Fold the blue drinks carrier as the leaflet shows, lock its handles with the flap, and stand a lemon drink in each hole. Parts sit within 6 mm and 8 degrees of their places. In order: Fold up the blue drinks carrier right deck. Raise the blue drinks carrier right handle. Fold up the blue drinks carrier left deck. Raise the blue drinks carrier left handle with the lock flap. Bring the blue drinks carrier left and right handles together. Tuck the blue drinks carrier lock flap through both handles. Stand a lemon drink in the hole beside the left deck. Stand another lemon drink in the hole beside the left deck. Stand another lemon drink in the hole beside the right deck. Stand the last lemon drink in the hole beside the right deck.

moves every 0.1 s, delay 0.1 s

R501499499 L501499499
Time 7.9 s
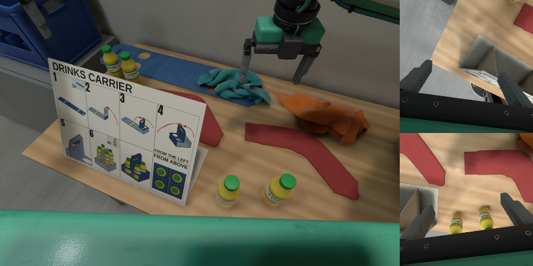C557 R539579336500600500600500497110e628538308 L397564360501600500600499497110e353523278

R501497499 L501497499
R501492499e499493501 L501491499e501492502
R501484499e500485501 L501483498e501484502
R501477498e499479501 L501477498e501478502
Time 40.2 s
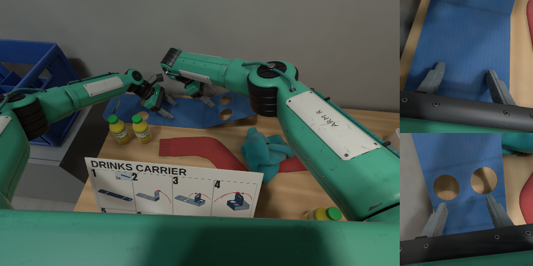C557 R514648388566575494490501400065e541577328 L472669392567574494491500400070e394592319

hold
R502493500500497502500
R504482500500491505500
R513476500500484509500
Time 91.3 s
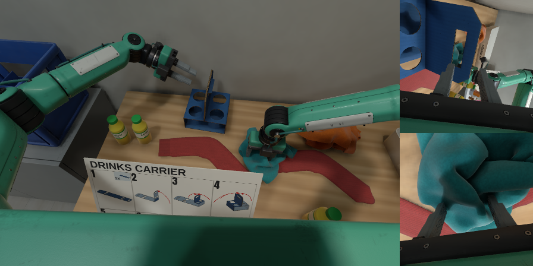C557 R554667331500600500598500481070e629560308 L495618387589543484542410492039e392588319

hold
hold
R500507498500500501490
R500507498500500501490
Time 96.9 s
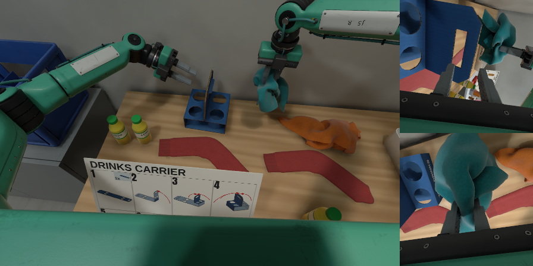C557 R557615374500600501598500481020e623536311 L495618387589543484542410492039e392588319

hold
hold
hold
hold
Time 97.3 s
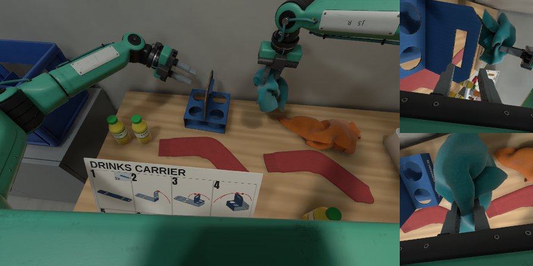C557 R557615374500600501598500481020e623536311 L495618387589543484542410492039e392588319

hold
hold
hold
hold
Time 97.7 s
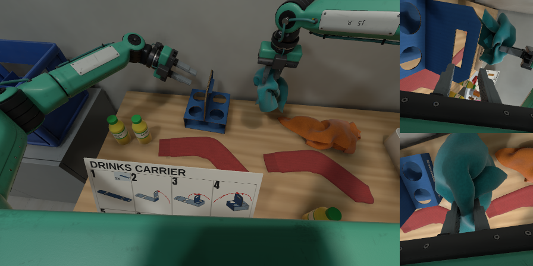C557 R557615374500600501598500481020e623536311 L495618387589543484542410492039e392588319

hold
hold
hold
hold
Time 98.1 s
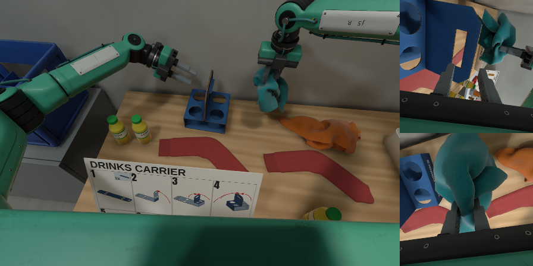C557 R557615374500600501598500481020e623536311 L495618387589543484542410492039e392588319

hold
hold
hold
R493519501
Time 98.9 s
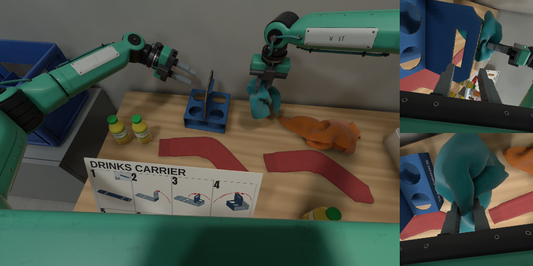C557 R552628375500600500598500481020e618543315 L495618387589543484542410492039e392588319

R491545500
R495543499
R499543500
R500542499
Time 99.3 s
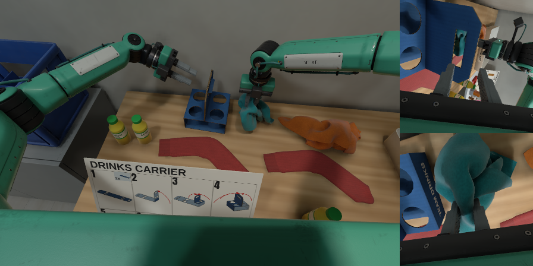C557 R548648376500600500598500481020e613553320 L495618387589543484542410492039e392588319

R500539499
R500524499
hold
hold
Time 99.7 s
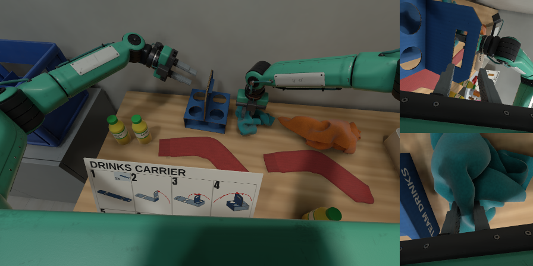C557 R548663376500600501598500481020e609562321 L495618387589543484542410492039e392588319

hold
hold
hold
hold
R500500499500500500540 L491501491506508504519
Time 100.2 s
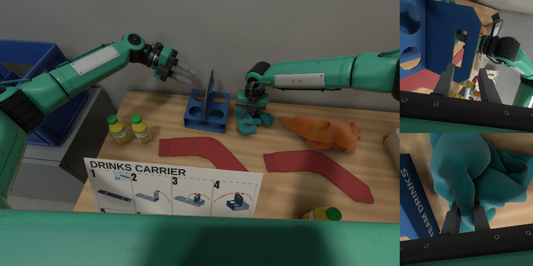C557 R548663376500600501598500481020e610562321 L495618387589543484542410492039e392588319

R500500499500500500540 L482503484511516508500
R500500499500500500538 L477503482514519509500
R500495499 L477504481514519509500
R500476499e503486499 L476504481514519510500
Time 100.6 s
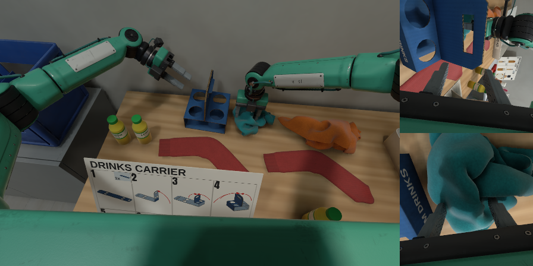C557 R548664376500600501598500481070e609562321 L488620381580555474547417469058e390585319

R500455499e506474498 L476504482514519510500e495484502
R501444498e508470495 L477504482514520510500e495483501
R504443496e511471493 L476503483514520510500e495483501
R518452487e523476484 L477505483514519510500
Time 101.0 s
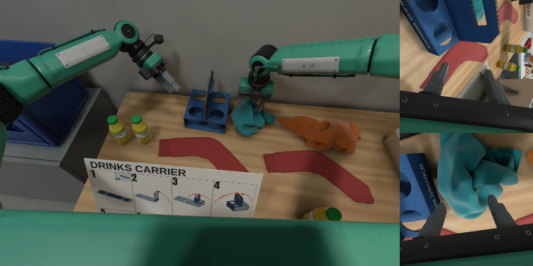C557 R548646376500600501598500481070e612552320 L478622374562571467545433440058e386579319

R532459477e534478475 L477503485514519510500
R544468469e542484467 L477503484514519510500
R550474465e544488461 L477503484514519510500
R552478463499500500500e544491456 L476503485513519510500
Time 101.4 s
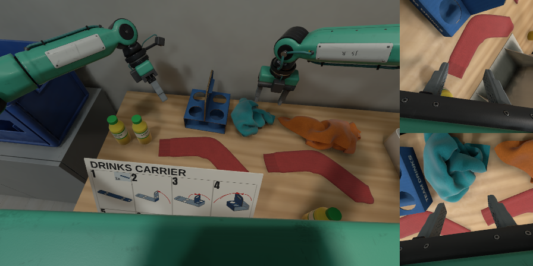C557 R562630367500600501598500481070e626543309 L468624367542585469533454418058e381573317

R553478463e542494452 L476503485513519510500
R552477463e539497449 L476502486514519510500
R552478463e536502447 L476503486514519510500
R552478463e532504445 L476502486514519510500
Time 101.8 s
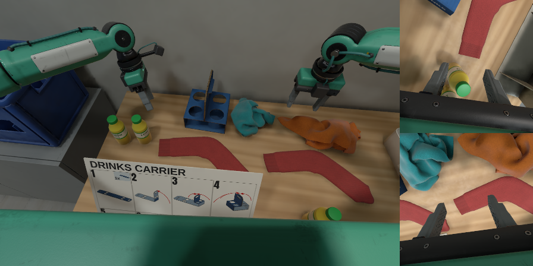C557 R584620352500600501598501481070e645539288 L458626362521595479513476404058e375568314

R553478463 L476502487514519509500
R552478463 L477502487514519509500
R548479466 L479501488513517509500
R531487478 L486500492508511506500
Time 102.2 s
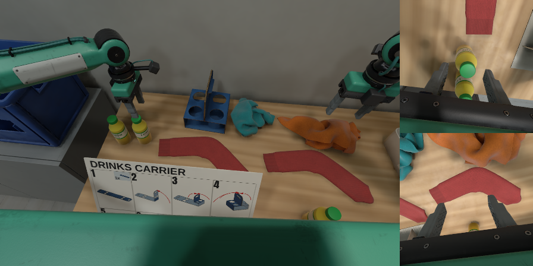C557 R606611337500600501598501481070e658544263 L448627357504600496488496401058e369565309

R512495491
hold
R499500501
hold
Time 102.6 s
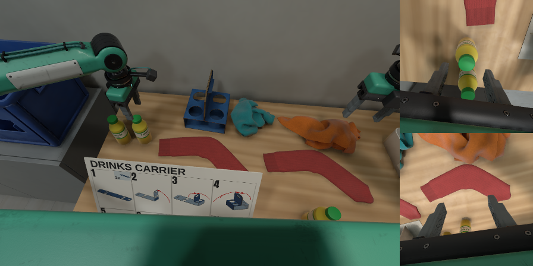C557 R612609334500600501598500481070e661547254 L445627356500600500481500402058e366564306

hold
R499498497 L499499497
R499498498
hold
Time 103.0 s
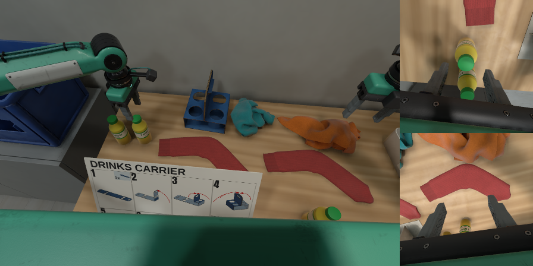C557 R611609334500600501598500481070e661547254 L445627356500600500481500402058e366564307

hold
hold
hold
L499513498
L498527498
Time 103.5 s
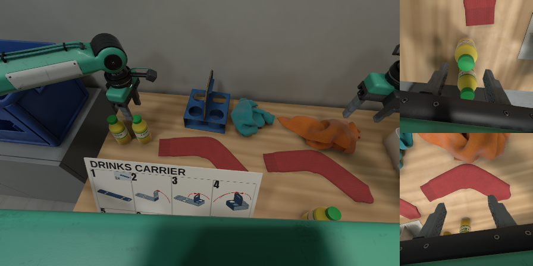C557 R611609334500600501598500481070e661547254 L445627355500600500481500402058e366564306

L498532498
L498527499
L499516499
hold
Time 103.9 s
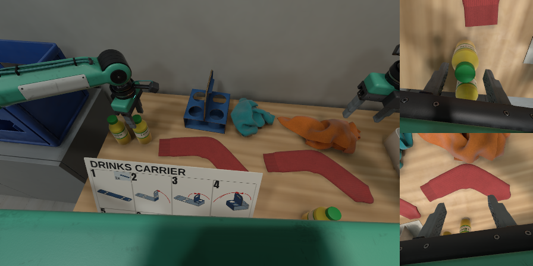C557 R612609334500600501598500481070e661547254 L445639355500600500481500402058e367570306

hold
hold
hold
L499500500
L499500501
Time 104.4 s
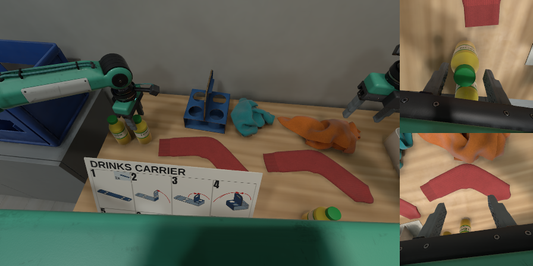C557 R611609334500600501598500481070e661547254 L445641355500600500481500402058e367570306

hold
hold
hold
L499499499500500500460
L499499499500500500460
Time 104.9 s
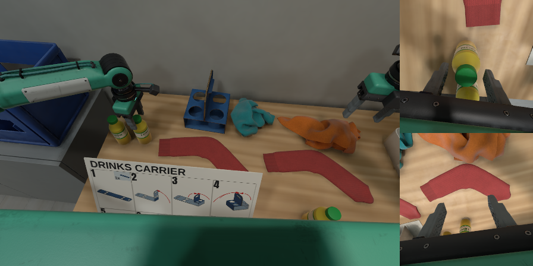C557 R611609334500600501598500481070e661547254 L445641356500600500481500402058e367570306

L499499499500500500460
L500499499500500500467
hold
hold
L499499499
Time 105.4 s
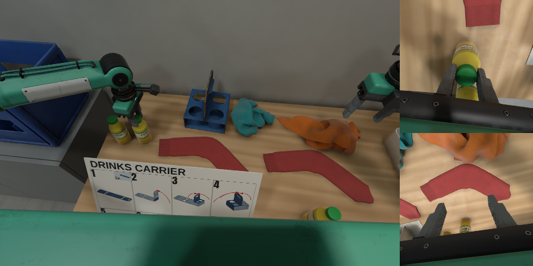C557 R611609334500600501598500481070e661547254 L445641356500600500481500402033e367570306

hold
L499492499
L499476499
L501461501e500482503
L504455503
L513460509
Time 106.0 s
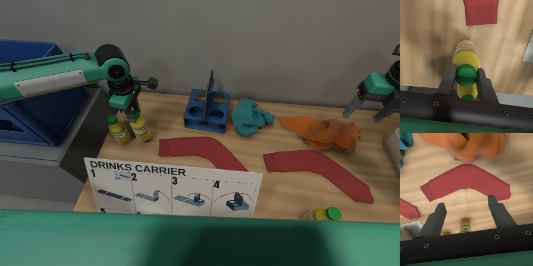C557 R612609334500600501598500481070e661547254 L445632356500600500481500402033e367567306

L528471521
L540481531
L546489536
L548492537501500500500e550496534
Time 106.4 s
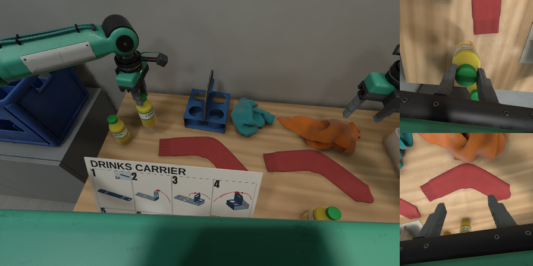C557 R612609334500600501598500481070e661547254 L455620364500600499481499402033e376562316

L549493537e554495532
L549492537e557496529
L548493537e559499525
L548493538e563498522
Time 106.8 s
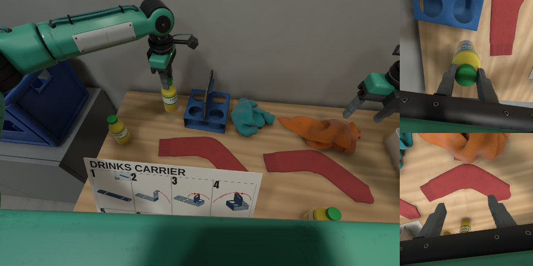C557 R611609333500600501598500481070e661547253 L476617380500600499481499402033e398560329

L548493538e566496518
L542497534
L532504525
L519509515
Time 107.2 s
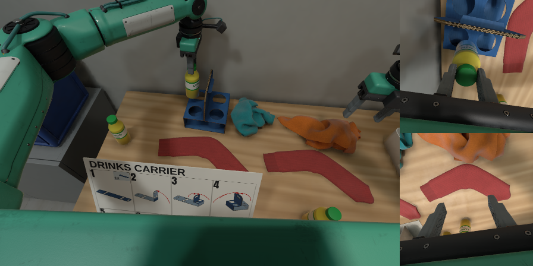C557 R611609333500600501598500481070e660547253 L496615395500600499481499402033e423559336

L507505506
L499500501
hold
hold
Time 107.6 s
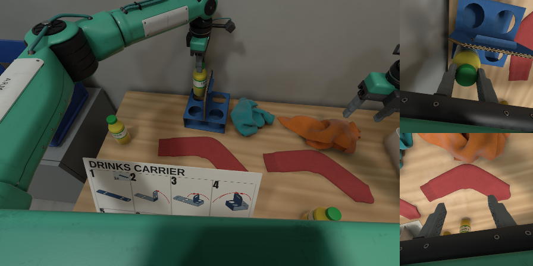C557 R611609333500600501598500481070e660547253 L501618400500600500481500402033e431561337

hold
L499505498
L498511497
L497514497
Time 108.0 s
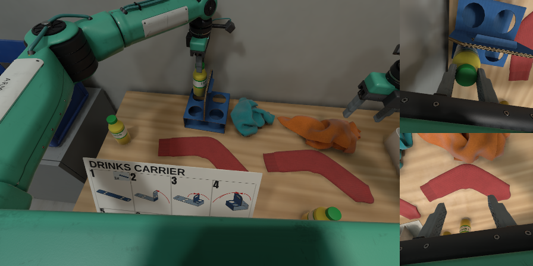C557 R611609333500600501598500481070e660547253 L501618400500600500481500402033e431561337

L497515497
L499518498
L500522498
L500527498
